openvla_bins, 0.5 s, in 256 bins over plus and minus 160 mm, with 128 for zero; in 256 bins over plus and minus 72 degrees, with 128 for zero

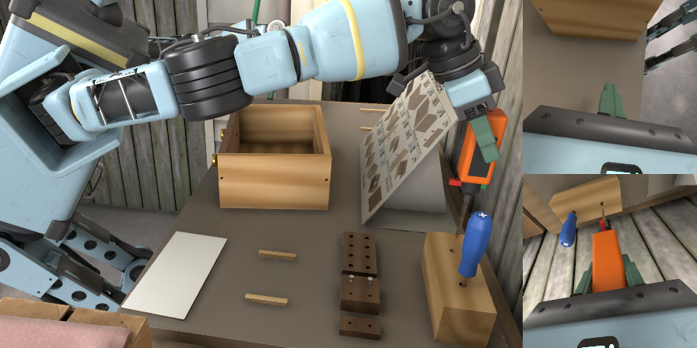R 328 -41 646, 47 83 31, 22 -45 86, 42. L 28 -246 1390, -13 98 -15, -97 -10 21, 0. Base. Camera 551, 0 -89 -46

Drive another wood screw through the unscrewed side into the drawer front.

127 117 122 128 128 128 75 123 130 123 128 127 128 0 128 128 128
